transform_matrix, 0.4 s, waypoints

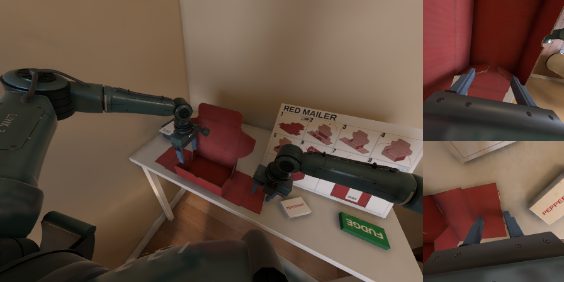R 418 -80 23, 3 13 -99, -23 -96 -14, 45. L 491 233 80, 1 0 -100, -97 24 -1, 79. Base. Camera 108 22 509, 73 21 -65, 27 -96 0
right matrix: 0.973 -0.231 0.028 0.418 -0.233 -0.963 0.135 -0.080 -0.004 -0.138 -0.990 0.023; gripper: 0.045
left matrix: -0.240 -0.971 0.010 0.491 -0.971 0.240 -0.001 0.233 -0.001 -0.010 -1.000 0.080; gripper: 0.079
base: 0.000 0.000 0.000

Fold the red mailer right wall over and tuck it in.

right matrix: 0.972 -0.233 0.030 0.420 -0.235 -0.964 0.124 -0.079 0.000 -0.128 -0.992 0.013
left matrix: -0.239 -0.971 -0.025 0.489 -0.971 0.239 0.001 0.236 0.005 0.024 -1.000 0.063; gripper: 0.080
base: 0.000 0.000 0.001
